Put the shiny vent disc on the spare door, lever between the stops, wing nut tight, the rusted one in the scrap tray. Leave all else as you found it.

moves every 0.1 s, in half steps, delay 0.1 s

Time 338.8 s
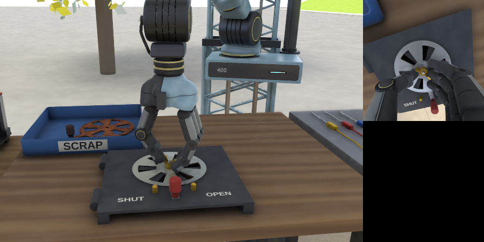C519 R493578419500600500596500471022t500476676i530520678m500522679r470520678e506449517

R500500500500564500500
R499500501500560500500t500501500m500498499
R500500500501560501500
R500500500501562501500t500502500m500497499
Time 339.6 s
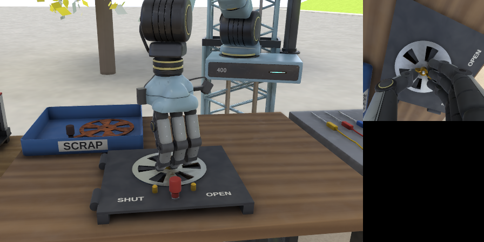C519 R493578419500600500538500408024t500475677i530521678m500523679r470520678e516446514

R501500501500556500500
R500500500501540501500t500505499m500494498
R500500500500494500500
Rt500506498m500493498
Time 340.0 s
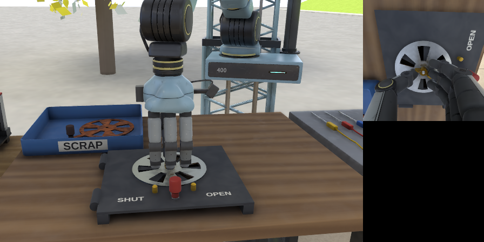C519 R493578419500600500510500401025t500475677i530521678m500523679r470520678e520446513

Rt500506498m500493498
Rt500506498
Rm500493498
R500500500500500500500t500504498i500502500m500495498r500502500
R500498500500488500500t500500498i500505500m500499498r500506500
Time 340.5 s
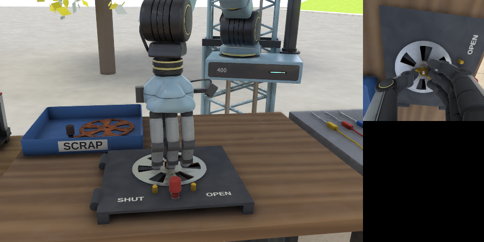C519 R493578419501600500518500402023t500476676i530521678m500522678r470520678e519446513

R500496500499476501500t500495498i500509500m500503498r500509500
R500482500499474501500t500490498i500511500m500508498r500511500
R500466500500478500500t500486500i500511500m500514499r500511500
R500444500500486500500t500485501i500511500m500515501r500511500
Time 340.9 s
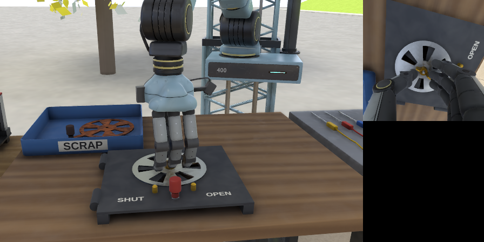C519 R493577419500600500531500405029t500472674i530529678m500525676r470529678e518445514

R500428500t500486501i500511500m500514502r500511500
R501412501t500487501i500512500m500513502r500512500
R500408500t500488501i500512500m500512501r500512500
R499416499m500508500
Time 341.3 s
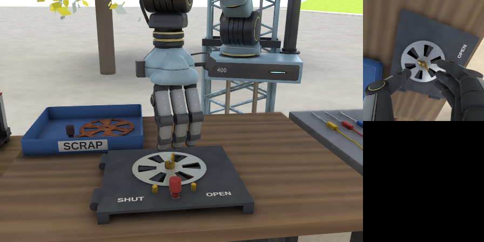C519 R493562420500600499537499407063t500456675i530542678m500542678r470542678e519440519

R501428499
R501448499t500497500
R500468500
R500486500
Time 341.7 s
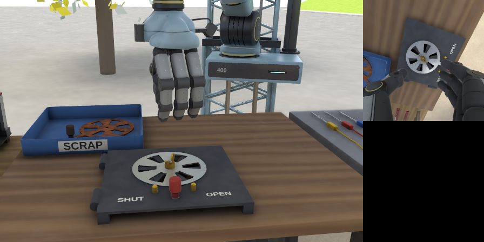C519 R493547419500600499537499407078t500448676i530550678m500550678r470550678e521435523

hold
hold
hold
hold
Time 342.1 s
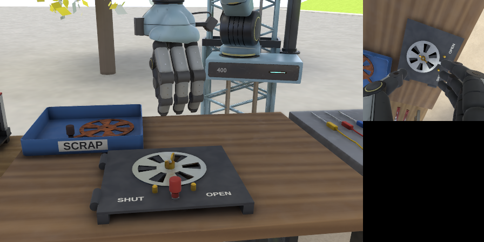C519 R493545419500600500537500407079t500447676i530550678m500550678r470550678e521435524

hold
hold
hold
hold
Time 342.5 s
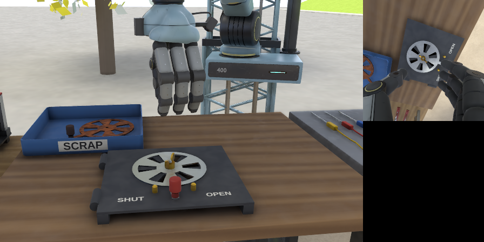C519 R493545419500600500537500407079t500447676i530550678m500550678r470550678e521435524

hold
hold
hold
hold
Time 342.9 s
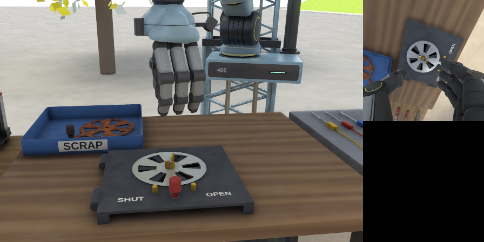C519 R493545419500600500537500407079t500447676i530550678m500550678r470550678e521435524

done
